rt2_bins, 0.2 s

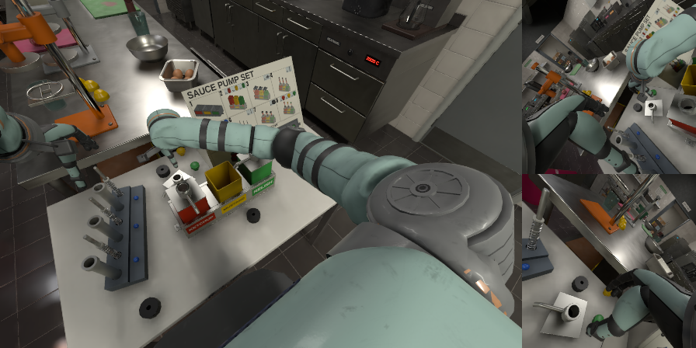R 595 -86 144, -2 0 -100, 100 -3 -2, 57, tips 13 4 104, 18 74 105, 3 74 105. L 478 66 334, 0 0 -100, -94 34 0, 81, tips 13 10 103, 18 -89 104, 3 -90 105. Base. Head -36 51. Camera 79 -44 656, 47 -37 -80, -59 -81 3

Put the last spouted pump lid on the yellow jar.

0 132 134 102 128 126 114 73 128 128 128 128 128 128 128 128 128 128 128 128 128 128 128 0 128 128 128 128 128 128 128 128 128 128 128 128 128 128
